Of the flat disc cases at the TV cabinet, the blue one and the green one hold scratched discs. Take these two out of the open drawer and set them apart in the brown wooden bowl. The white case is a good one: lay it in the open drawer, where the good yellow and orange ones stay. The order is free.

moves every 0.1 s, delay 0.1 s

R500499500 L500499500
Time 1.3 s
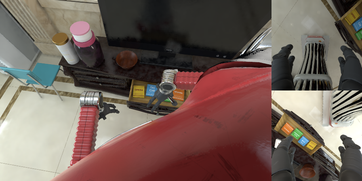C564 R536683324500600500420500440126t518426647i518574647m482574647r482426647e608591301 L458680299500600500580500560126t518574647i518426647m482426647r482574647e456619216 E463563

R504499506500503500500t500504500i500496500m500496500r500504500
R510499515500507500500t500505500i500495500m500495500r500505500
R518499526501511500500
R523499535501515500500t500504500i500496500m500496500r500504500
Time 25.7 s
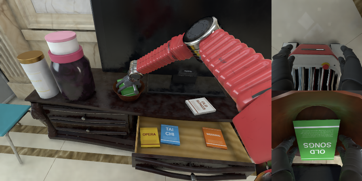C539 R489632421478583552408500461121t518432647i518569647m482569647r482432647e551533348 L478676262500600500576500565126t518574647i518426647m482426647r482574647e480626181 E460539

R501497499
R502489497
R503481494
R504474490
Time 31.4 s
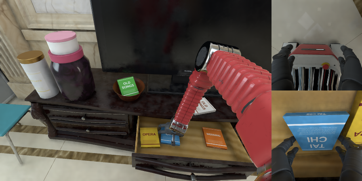C539 R554682372506589545401500514112t518436647i518564647m482564647r482436647e564548347 L478676262500600500576500565126t518574647i518426647m482426647r482574647e480626181 E460539

Rt500506500i500495500m500495500r500504500
Rt500509500i500492500m500492500r500508500
Rt500504501i500499500m500490500r500510500
Rt500497501i500500501m500489500r500511500
Ri500500501m500489500r500511500
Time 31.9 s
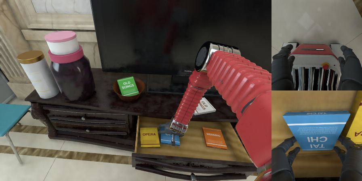C539 R554682372506589545401500514107t518440647i518563646m482556647r482444647e564548347 L478676262500600500576500565126t518574647i518426647m482426647r482574647e480626181 E460539

Rt500498500m500489500r500511500
Rm500488500r500499500
Rm500488500
Rm500488500
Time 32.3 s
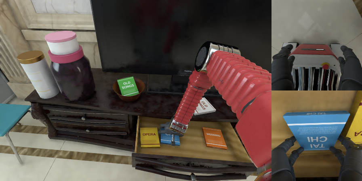C539 R554682372506589545401500514110t518438647i518564647m482542647r482452647e564548347 L478676262500600500576500565126t518574647i518426647m482426647r482574647e480626181 E460539

Rt500508500i500493501m500494499r500508499
Rt500522500i500473502m500480496r500528497
Rt500534498i500455498m500467489r500543491
Rt500535497i500448495m500465487r500541489
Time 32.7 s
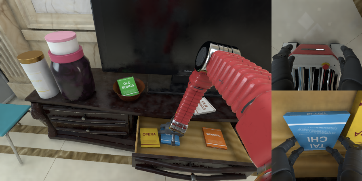C539 R554682372506589545401500514104t518443647i518562647m482527645r482465646e564548347 L478676262500600500576500565126t518574647i518426647m482426647r482574647e480626181 E460539

Rt500535497i500445493m500474489r500529490
Rt500539495i500442490m500487495r500514495
Ri500444491m500493498r500508498
Rr500508497
hold
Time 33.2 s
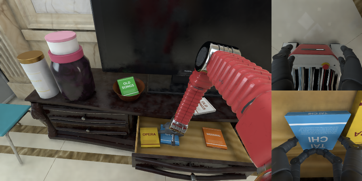C539 R554682372506589545401500514101t518445646i518562646m482503638r482492640e564548347 L478676262500600500576500565126t518574647i518426647m482426647r482574647e480626181 E460539

R500497498
R500489492
R499480485
R498473479500500500500
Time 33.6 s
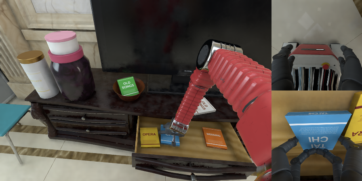C539 R554678369506589545401500514101t518446646i518562646m482503638r482492640e566544347 L478676262500600499576500565126t518574647i518426647m482426647r482574647e480626181 E460539

R498470475
R497465469e508474498
R495462467
R492457474 L500499499501500500500
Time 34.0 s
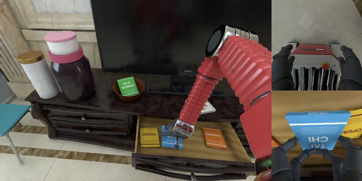C539 R552664356506589545401500514101t518446646i518562646m482503638r482492640e570533346 L478677262500600500576500565126t518574647i518426647m482426647r482574647e480626181 E460539

R490452484e500459495
R487448493
R486449499
R484449505e502454485
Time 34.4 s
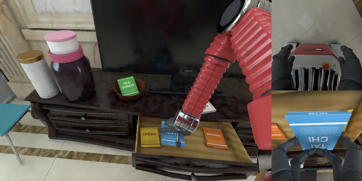C539 R547642352506589545401499514101t518446646i518562646m482503638r482492640e570513342 L478676262500600500576500565126t518574647i518426647m482426647r482574647e480626180 E460539

R482451510501500499500e512462483
R478457517504497500500e515475485 L501499500
R474464524507493501500e510484489
R471470531509491501500e498489495
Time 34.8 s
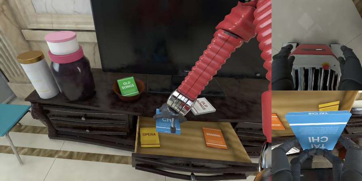C539 R537624359503587550400499509101t518446646i518562646m482503638r482492640e575501336 L478676262500600500576500565126t518574647i518426647m482426647r482574647e480626180 E460539

R470477535510490501500e498498500
R470481537511490501500e501507503
R471483538511491502500
R468483539511490502500
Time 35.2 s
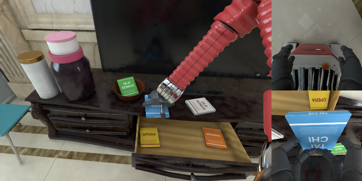C539 R524615376494578562400497494101t518446646i518562646m482503638r482492640e574501337 L478677262500600500576500565126t518574647i518426647m482426647r482574647e480626180 E460539

R468486539510490502500
R469489539510490502500
R468491539511490502500e495518509
R469494539511490502500e494521510
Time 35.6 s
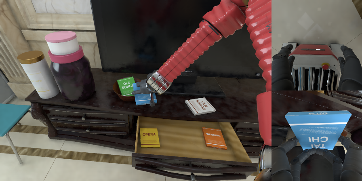C539 R509610393482567572402497479101t518446646i518562646m482503638r482492640e569505340 L478676262500600500576499565126t518574647i518426647m482426647r482574647e480626180 E460539

R470496540510491502500e486519510
R470496538510491501500e483517509
R472499535509491501500
R479500527507493501500
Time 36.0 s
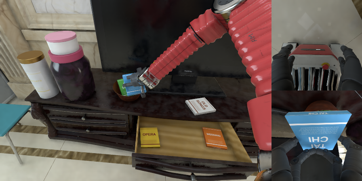C539 R496609410471556577406499466101t518446646i518562646m482503638r482492640e562513344 L478676262500600500576500565126t518574647i518426647m482426647r482574647e480626180 E460539

R486498517505496501500
R493498508503498501500
R498499503501499501500
R501498500
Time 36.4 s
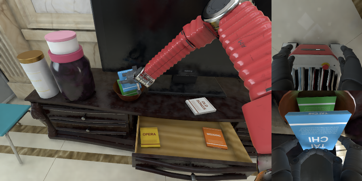C539 R491609415468552579408500462101t518446646i518562646m482503638r482492640e560516345 L478676262500600500576500565126t518574647i518426647m482426647r482574647e480626180 E460539

hold
R501499500
R500505502
R498511504
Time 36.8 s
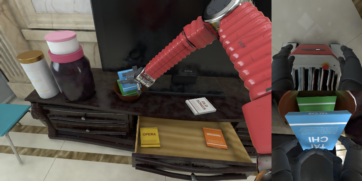C539 R491610416467552579408500462101t518446646i518562646m482503638r482492640e559517345 L478676262500600500576500565126t518574647i518426647m482426647r482574647e480626180 E460539

R498514505
R498514505
R498515505
R498515505
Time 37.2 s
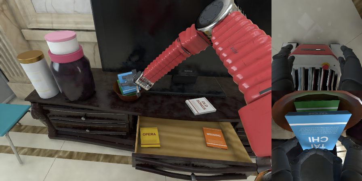C539 R490617418467552579408500462101t518446646i518562646m482503638r482492640e556523347 L478676262500600500576500565126t518574647i518426647m482426647r482574647e480626180 E460539

R498514505
R498512504
R498511504
R499510504
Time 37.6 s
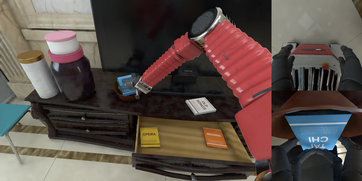C539 R489624420467552579408500462101t518446646i518562646m482503638r482492640e553529348 L478676262500600500576500565126t518574647i518426647m482426647r482574647e480626180 E460539

R499506502
R500500500
hold
hold
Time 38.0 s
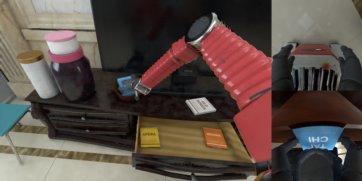C539 R489625421467552579408500462101t518446646i518562646m482503638r482492640e553531348 L478676262500600500576500565126t518574647i518426647m482426647r482574647e480626180 E460539

Rt500528498i500457497m500494497r500506497
Rt500510500i500485501m500498499r500502499
Rt500499500i500500501m500501500r500499500
Ri500500501
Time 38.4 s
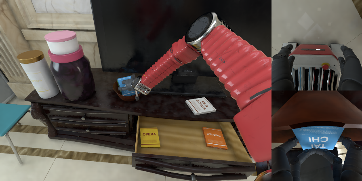C539 R489626421467552579408500462104t518444646i518564646m482504638r482491640e553531348 L478676262500600500576500565126t518574647i518426647m482426647r482574647e480626180 E460539

Ri500500501m500501500
Rt500501500m500501500r500499500
Rt500498500i500501500m500503500r500497500
Rt500496500i500504500m500512504r500489503
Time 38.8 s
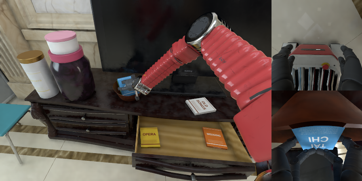C539 R489626421467552579408500462108t518442646i518566646m482505638r482489640e553531348 L478676262500600500576500565126t518574647i518426647m482426647r482574647e480626180 E460539

Rt500494500i500509500m500524507r500478505
Rt500493500m500531507r500471505
Rt500492501i500504501m500533505r500469504
Rt500492501m500530503r500471502
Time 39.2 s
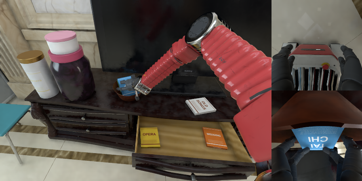C539 R489626421467552579408500462126t518433646i518575646m482535646r482462646e553531348 L478676262500600500576500565126t518574647i518426647m482426647r482574647e480626180 E460539

Rt500493501m500528501r500473501
Rt500495500i500499500m500523500r500480500
Rm500515499r500488499
Rt500500499
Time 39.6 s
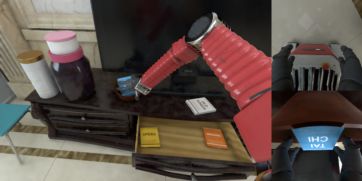C539 R489625421467552579408500462126t518426647i518574647m482565647r482434647e553531348 L478676262500600500576500565126t518574647i518426647m482426647r482574647e480626180 E460539

R501497499
R501490497
R503481494t500501500m500501500
R505474490t500502501
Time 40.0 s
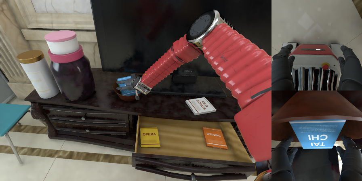C539 R490622420467552579408500462126t518427646i518574647m482567647r482433647e555527347 L478676262500600500576500565126t518574647i518426647m482426647r482574647e480626180 E460539

R506472485t500503501e514476495
R507470481e514474494
R508470480t500503500e516475493 Le501499500
R508477484t500503500
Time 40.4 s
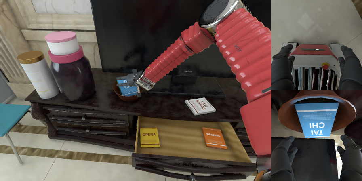C539 R492611413467552579408500462126t518430647i518574647m482568647r482433647e561517345 L478677262500600500576500565126t518574647i518426647m482426647r482574647e480626180 E460539

R505484489
R502492495
hold
R500498500
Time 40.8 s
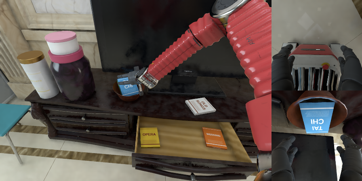C539 R494607410467552579408500462126t518433647i518574647m482568647r482433647e564514344 L478677262500600500576500565126t518574647i518426647m482426647r482574647e480626180 E460539

hold
hold
Rt500494498i500504498m500506498r500494498
R501498499t500483493i500514493m500517494r500482494
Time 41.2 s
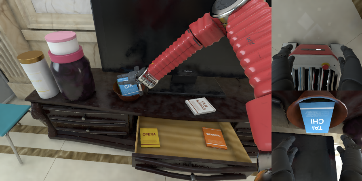C539 R494607410467552579408500462126t518432647i518575646m482568646r482432646e564514344 L478676262500600500576500565126t518574647i518426647m482426647r482574647e480626180 E460539

Rt500473485i500523486m500528487r500472487
Rt500474484i500524484m500529484r500471484
Rt500481486m500520487
Rt500492493i500509493r500490492
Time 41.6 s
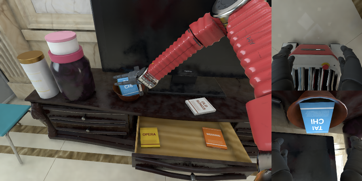C539 R494607410467552579408500462126t518402630i518599631m482599632r482401632e564514344 L478677262500600500576500565126t518574647i518426647m482426647r482574647e480626180 E460539

Rt500497497
hold
R502498499t500501501i500498501m500498501r500501501
R511498497497500499500t500505504i500494503m500494503r500505503
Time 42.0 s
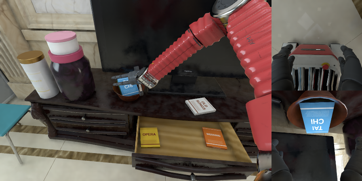C539 R494607410467552579408500462126t518399627i518602629m482602629r482399629e564514344 L478677262500600500576500565126t518574647i518426647m482426647r482574647e480626180 E460539

R522497493494501498500t500509507i500490505m500490505r500509505
R533497490491502498500t500511509i500489507m500489507r500512507
R542498488489502497500t500511509i500490507m500490507r500512508
R547499488488502496500t500511508i500490508m500489508r500511508e522476484
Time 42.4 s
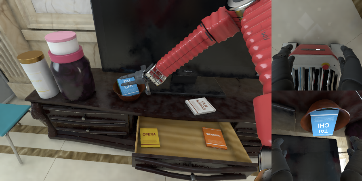C539 R508607406471563572407498464126t518411637i518590636m482590636r482410636e575508339 L478677262500600500576500565126t518574647i518426647m482426647r482574647e480626180 E460539

R547500488487502495500t500504503i500494504m500494504r500506504
R549502488487502495500t500507503i500488505m500487505r500511505
R549503488487503496500t500499500i500497502m500498501r500501501
R550505489487503496500t500503502i500497502m500497502r500503502
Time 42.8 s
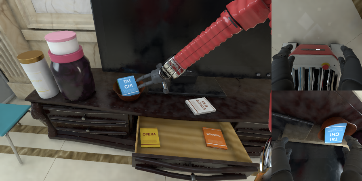C539 R526608401476575561406498466126t518418641i518580642m482580642r482419642e580500334 L478676262500600500576500565126t518574647i518426647m482426647r482574647e480626180 E460539

R548505490487503495500m500502500
R548507491487503495500t500502501i500498501
R548509491487502495500t500512505i500481507m500483506r500519507
R549511491487502496500t500501501i500500501m500501500r500500501
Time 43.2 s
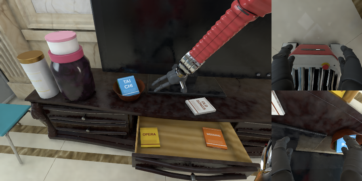C539 R550612395484588544404498471126t518421643i518577645m482578644r482423644e575490330 L478676262500600500576500565126t518574647i518426647m482426647r482574647e480626180 E460539

R547511492488502496500t500502501i500498501m500498501r500502501
R548513492488502495500t500496499i500509497m500507498r500492497
R547514493488502496500t500498499
R548516493488503496500i500504498
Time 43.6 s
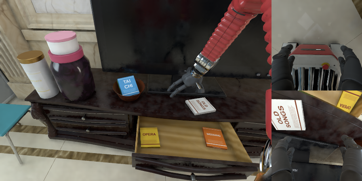C539 R571619392490596528403498474126t518422644i518578645m482579644r482422644e568492333 L478676262500600500576499565126t518574647i518426647m482426647r482574647e480626180 E460539

R546516493489503496500
R544516494489502496500
R541516495490502496500
R532512496492501497500
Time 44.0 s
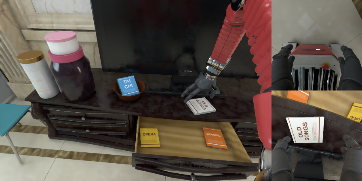C539 R590626389497599512402499478126t518421643i518579644m482579644r482421644e567502339 L478676262500600500576500565126t518574647i518426647m482426647r482574647e480626180 E460539

R521507497495501498500
R511503498
hold
R500498500500500500500
